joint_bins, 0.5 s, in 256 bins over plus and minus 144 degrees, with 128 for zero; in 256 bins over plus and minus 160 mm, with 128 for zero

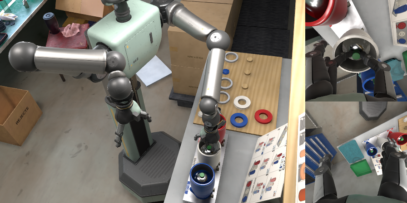R joints -2 135 22 124 -73 46 51, 383 -351 1368, -1 0 -100, 0 100 0, 126, tips 0 -75 145, 23 74 147, 0 74 147, -23 74 147. L joints 90 -5 -118 70 -63 9 -28, 535 -52 989, 0 0 -100, 96 -26 0, 15, tips 0 18 144, 23 -77 145, 0 -15 146, -23 -78 145. Torso joints 921. Base. Camera 950 -730 2300, -48 43 -76, 76 64 -12

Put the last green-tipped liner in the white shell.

128 128 128 128 128 128 128 255 128 128 128 128 128 128 128 128 128 128 128 128 129 129 129 130 127 128 129 62 128 136 129 128 118 123 128 118 129 128 118 123 128 128 128 128
